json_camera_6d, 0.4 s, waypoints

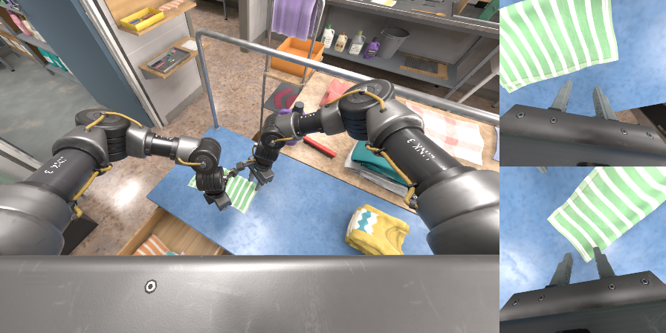R 19 70 778, -20 62 76, -53 -72 45, 40. L -108 139 734, 3 50 87, 54 72 -43, 40. Base. Head 0 58. Camera 1627, 0 -53 -85
{"right": {"position": [0.019, 0.070, 0.778], "rotation": [-0.825, 0.313, -0.471, -0.530, -0.720, 0.449], "gripper": 0.040}, "left": {"position": [-0.108, 0.139, 0.734], "rotation": [0.842, -0.480, 0.247, 0.539, 0.722, -0.435], "gripper": 0.040}, "base": [0.000, 0.000, 0.000], "head": [-0.001, 1.013]}

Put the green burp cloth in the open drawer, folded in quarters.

{"right": {"position": [0.024, 0.085, 0.804], "rotation": [-0.482, 0.522, -0.703, -0.854, -0.458, 0.245], "gripper": 0.040}, "left": {"position": [-0.023, 0.153, 0.760], "rotation": [0.505, -0.751, 0.427, 0.863, 0.446, -0.237], "gripper": 0.040}, "base": [0.000, 0.000, 0.000], "head": [0.000, 1.013]}
